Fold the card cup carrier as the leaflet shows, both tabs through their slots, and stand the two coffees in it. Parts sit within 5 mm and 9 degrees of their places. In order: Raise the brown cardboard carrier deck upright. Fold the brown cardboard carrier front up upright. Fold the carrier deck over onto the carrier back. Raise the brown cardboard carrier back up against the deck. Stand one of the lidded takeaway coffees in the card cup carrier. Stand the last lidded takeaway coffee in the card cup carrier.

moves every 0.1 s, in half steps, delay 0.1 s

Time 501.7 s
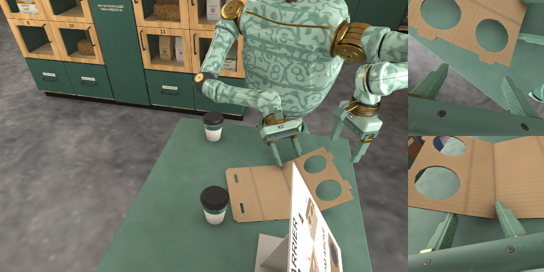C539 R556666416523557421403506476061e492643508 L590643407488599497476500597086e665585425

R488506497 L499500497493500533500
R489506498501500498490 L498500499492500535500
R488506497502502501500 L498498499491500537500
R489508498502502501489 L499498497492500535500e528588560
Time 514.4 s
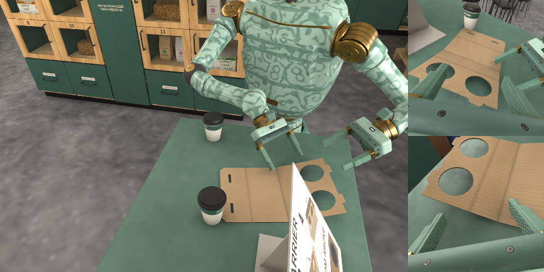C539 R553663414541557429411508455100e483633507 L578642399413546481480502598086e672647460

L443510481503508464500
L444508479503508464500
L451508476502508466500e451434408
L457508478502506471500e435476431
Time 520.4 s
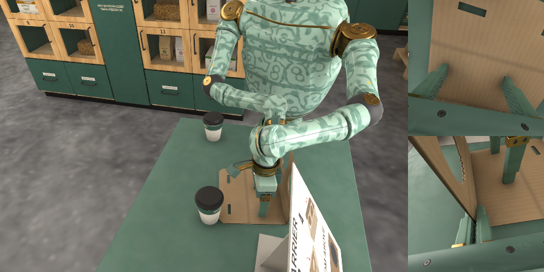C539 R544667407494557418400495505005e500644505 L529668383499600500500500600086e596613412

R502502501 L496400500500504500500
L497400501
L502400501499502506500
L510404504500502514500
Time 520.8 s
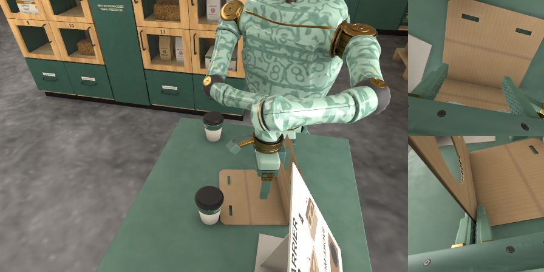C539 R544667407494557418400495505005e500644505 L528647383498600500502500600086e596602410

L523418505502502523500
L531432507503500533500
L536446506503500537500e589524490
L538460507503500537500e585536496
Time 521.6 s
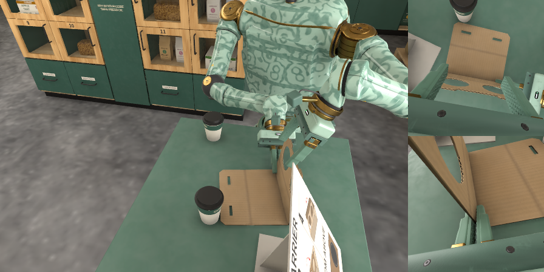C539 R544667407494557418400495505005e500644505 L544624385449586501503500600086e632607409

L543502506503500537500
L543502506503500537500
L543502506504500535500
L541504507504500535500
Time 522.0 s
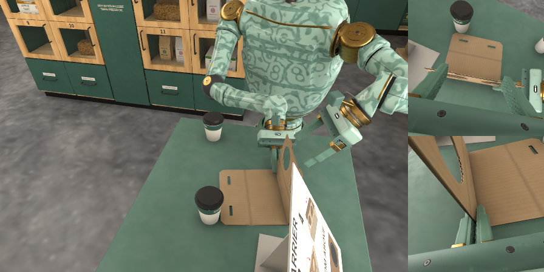C539 R544667407494557418400495505005e500644505 L554624387427569502503500600086e652614418

L535510505503502537500
L530516505503502537500
L523526505503500537500e553504543
L517534503501500536500e533532537
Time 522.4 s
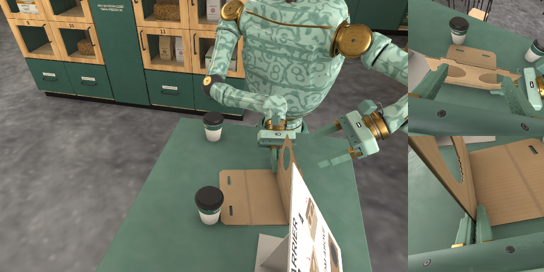C539 R544667407494557418400495505005e500644505 L560628388411546503503500600086e667613428

L512542503501500536500e517572541
L511546502503500537500e499600544
L508548503503500537500
L498546503504500535500
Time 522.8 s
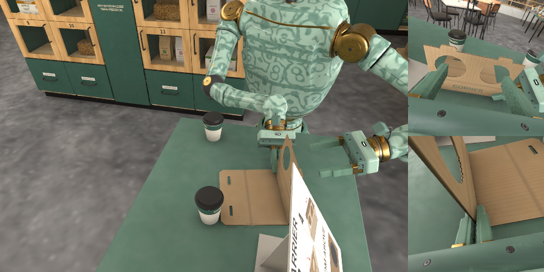C539 R544667407494557418400495505005e500645505 L563636388403523503503500600086e669626435

L465538504503500530500
L433530505501500524500
L420516507499500516500
L421508505500500507500
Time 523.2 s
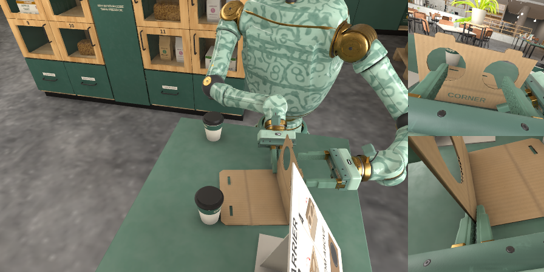C539 R544667407494557418400495505005e500645505 L553644389400501503503500600086e659646440

L425502503
L431500504
L458498502
L487500501
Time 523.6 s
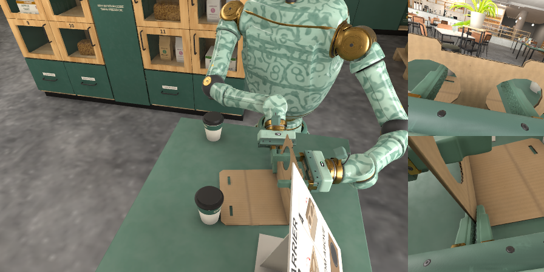C539 R544667407494557418400496505005e500645505 L537644389400499503503500600086e645651436

hold
L502500501
L500498500500500500464
L500498500500498507500
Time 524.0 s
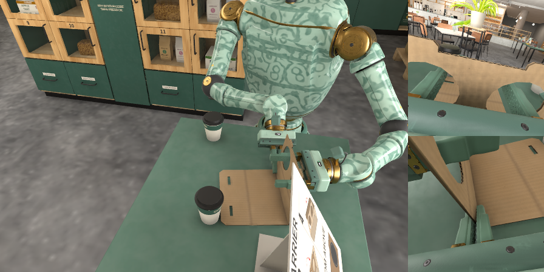C539 R544667407494557418400495505005e500645505 L537644389400499503503500600086e645651436

L498496499500498512500
L498496499500498512500
L499496497501496510500
L498498499500498507500
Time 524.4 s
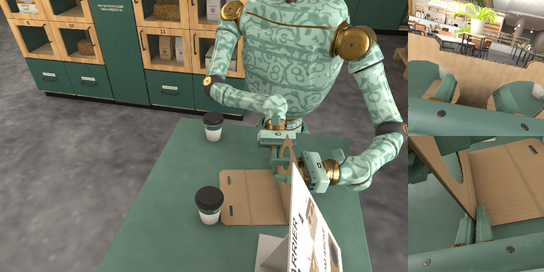C539 R544667407494557418400495505005e500645505 L537644389400491501501500600050e643655439

L500498500500500504500
L500498500501500503500
hold
hold
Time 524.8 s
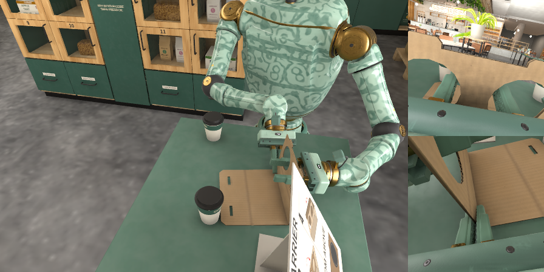C539 R544667407494557418400495505005e500645505 L537644389401489501501500600050e642656440

L500500500500500500470
hold
hold
hold
L498500503499500497500
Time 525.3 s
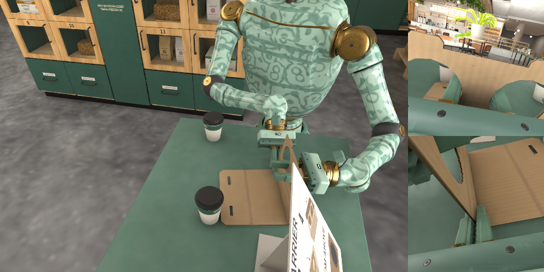C539 R544667407494557418400495505005e500645505 L537644388401489500501500600034e642656440

L492506502501500484500
L485512502500500469500
L483516504499500464500
R503502499501498498495 L485518505500500462500
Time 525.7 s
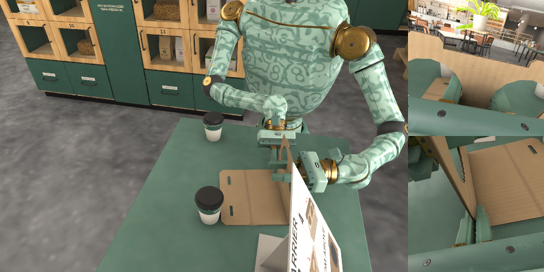C539 R544667407494557418400496505004e500645505 L535645388400504500500500600034e645648433

L486520503500500462500
L487520501500500462500
L490522501500500462500
L492522502498500461500
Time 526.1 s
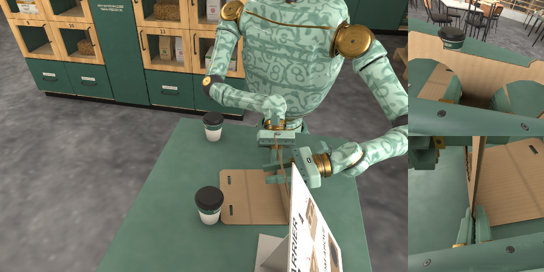C539 R544667407495557418400496504002e500645505 L532648389404527501501500600034e646638425

L492524502499498460500
L493524500498498461500
L496522500500498462500
R503502499502500501500 L498522499500498462500
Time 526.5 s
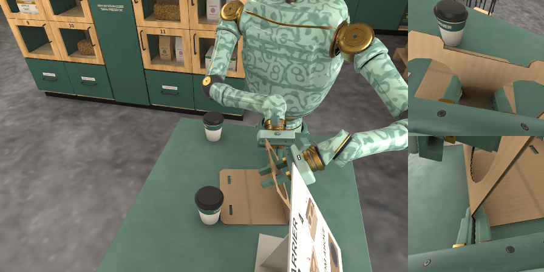C539 R544667407495557418400497504002e500645505 L530654389417556501501500600034e640628417

L498524499500498462500
L500524500498498461500
L501524498500498462500
L503522499500498462500
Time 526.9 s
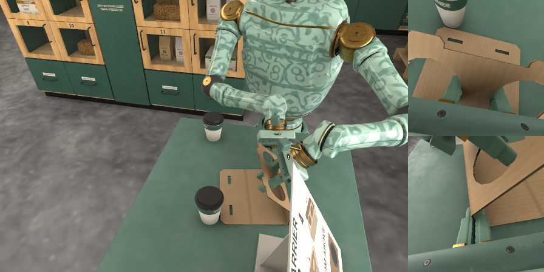C539 R544667407494557418400497505002e500645505 L529658389434575501502500600034e633624414

L504522500499498464500
L506522499499498464500
L507522500500498462500
L507522500500498462500
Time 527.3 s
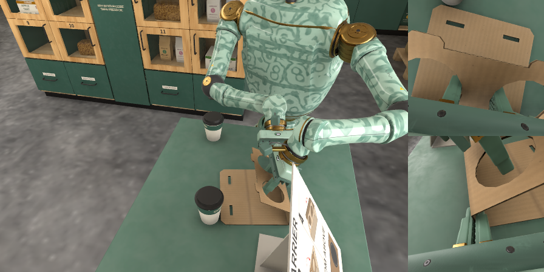C539 R544667407494557418400497504002e500645505 L531662389457590500501500600034e623618410

L510522499500498462500
L510520499500498462500
L513520499499498464500
L513518499500498467500
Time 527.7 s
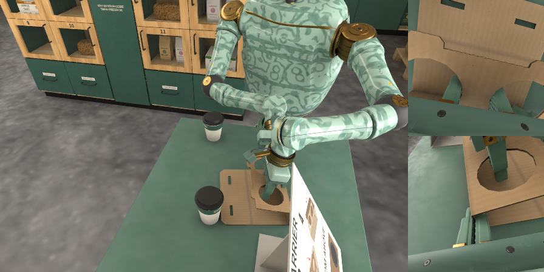C539 R544667407495557418400497504002e500645505 L533666389484599500501500600034e611613409

R500498500 L507516500499498478500
R499494502 L500512500
L498510499
R502494501502500501516
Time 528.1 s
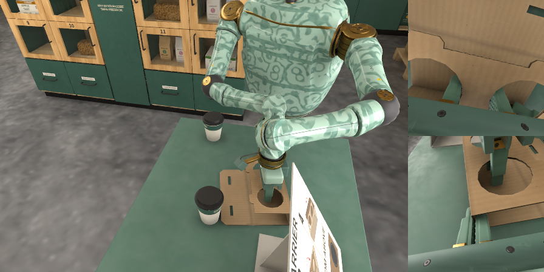C539 R544667407495557418400497504002e500644505 L535669389501600500501500600034e604610409

hold
hold
L499510502
R500500504
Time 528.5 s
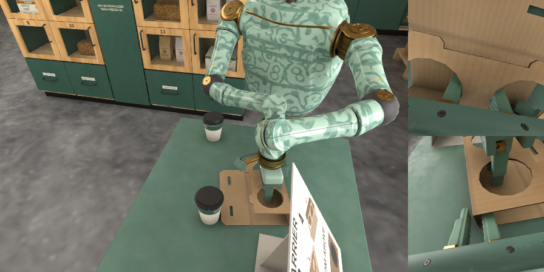C539 R545666407495557418400496504018e500644505 L535669389501600500501500600034e604610409

R500496531501500498500
R497490557500500496482
R486484564503500495500
R471480555508500495500e470516533
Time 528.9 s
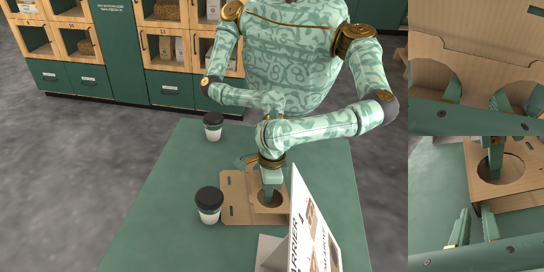C539 R544665414496557418400498504011e497647509 L535669389501600500501500600034e604610409

R444474529515500498500
R421468505520500498500
R411466496522500499500
R410470493522500499500
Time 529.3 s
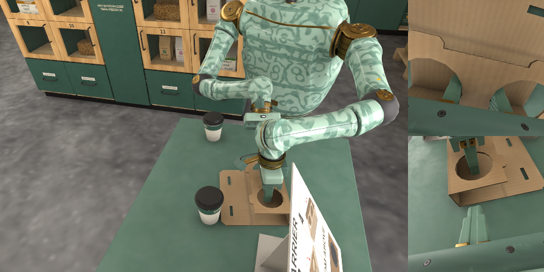C539 R530658421497567426400500503000e486644513 L534669389501600500501500600034e604610409

R412482483517500499500
R413494469512502500500
R414504460506502501500e483478497
R416516457504500500500e489486498
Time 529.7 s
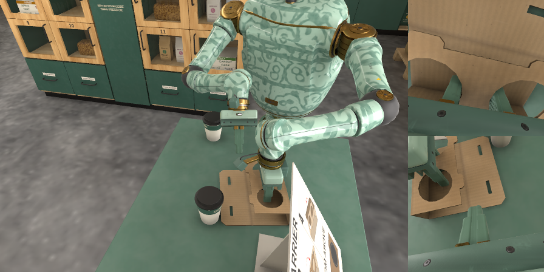C539 R511655416497575434400500504000e479636512 L534669389501600500501500600034e604610409

R419530459e493490500
R428538464
R456526480
R485510493
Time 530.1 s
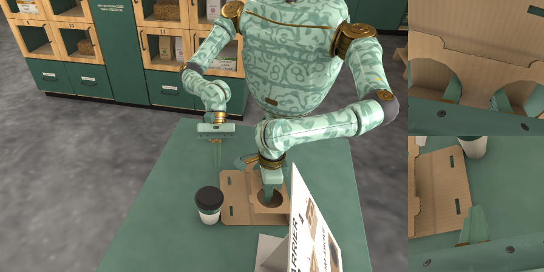C539 R496661408498576435400500504000e478634511 L534669389501600500501500600034e604610409

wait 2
R500500500
hold
R501500498
hold
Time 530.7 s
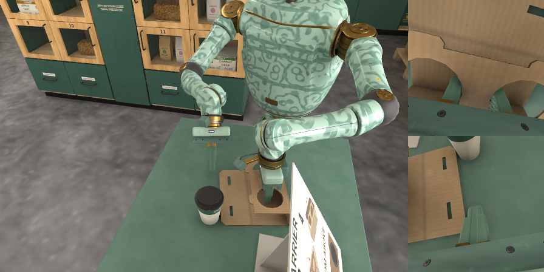C539 R494662407497576435400500504000e478635512 L534669389501600500501500600034e604610409

hold
hold
R507518493497500501500
R511534486 L500512500
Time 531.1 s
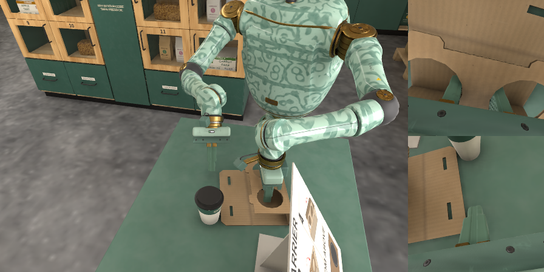C539 R495664407497575434400500504000e479635511 L534669389501600500501500600034e604610409

R510530487498498499500
R510518492498498499500
R512508496
R517506496
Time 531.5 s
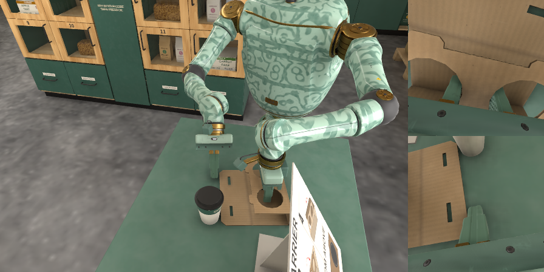C539 R496667405497574433400500503000e481637511 L534669389501600500501500600034e604610409

R517502496
R512498496
R507484497
R509470496
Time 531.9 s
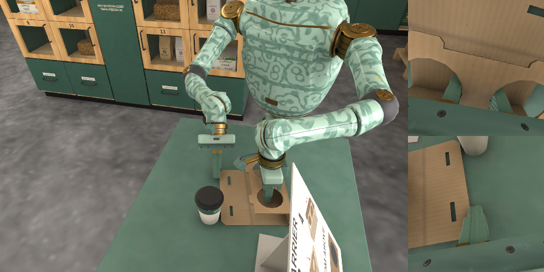C539 R498667405497575434400499504000e482637510 L534669389501600500501500600034e604610409

R514464497
R518462497
R523462498
R525464497
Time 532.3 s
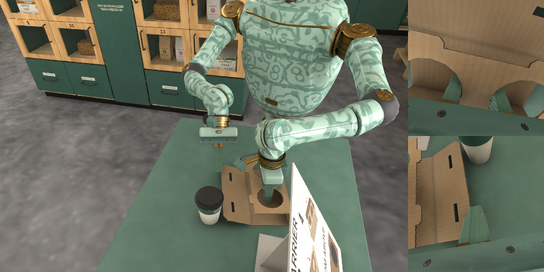C539 R500659405497575434400499504000e481633508 L535669389501600500501500600034e604610409

R531466496
R534468495
R535474496
R538480496
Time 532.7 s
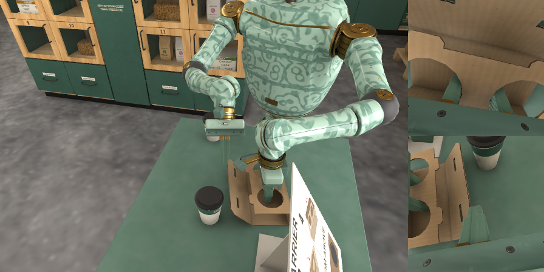C539 R505652405497575433400499504000e482631506 L535669389501600500501500600034e604610409

R543488496
R548498495
R548504495
R540504497
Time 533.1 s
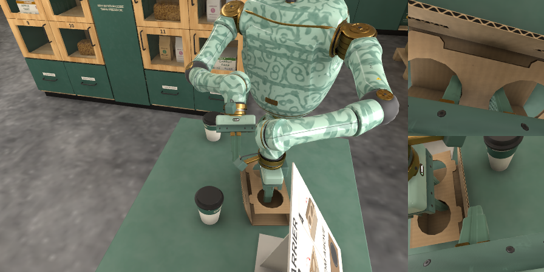C539 R514650404497574433400500503000e486630503 L535669389501600500501500600034e604610409

R532504498
R524502499
R515502498500500500500
hold
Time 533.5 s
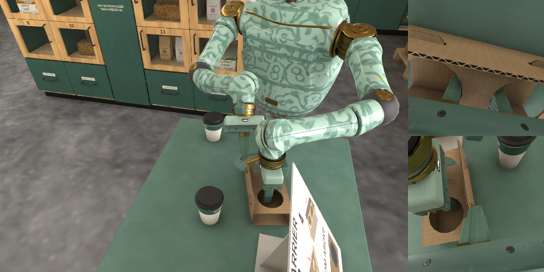C539 R518650404497574433400500504000e488630502 L535669389501600500501500600034e604610409

hold
R506502499
R488500500e497506505
R470496503
R453484515 L499506502
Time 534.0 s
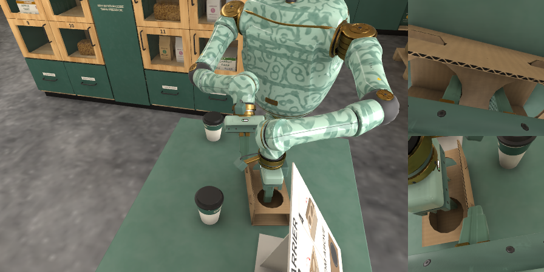C539 R517650404497574433400500503000e488631502 L535669389501600500501500600034e604610409

R453476527 L499500502
R471482520 L499498502
R490492508
hold
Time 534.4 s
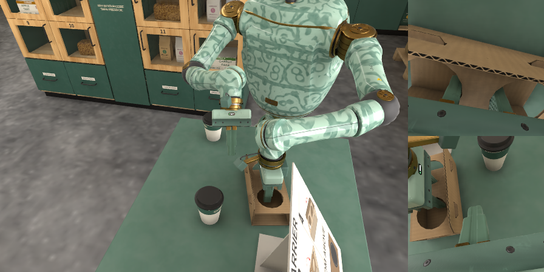C539 R509647408498574433400500503000e481630506 L534669389500600500500500600034e604610409

R500500500
L500498500500500500526
hold
hold
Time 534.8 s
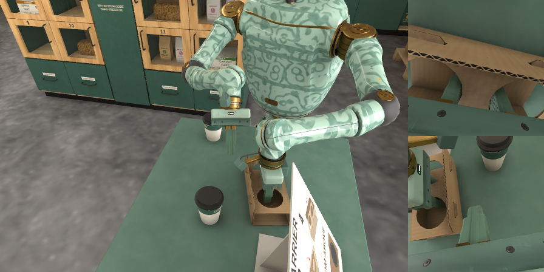C539 R508647408498574433400500503000e481630506 L534668389500600500500500600060e604609409

L501500503
L501492503
L500456500
L500416500
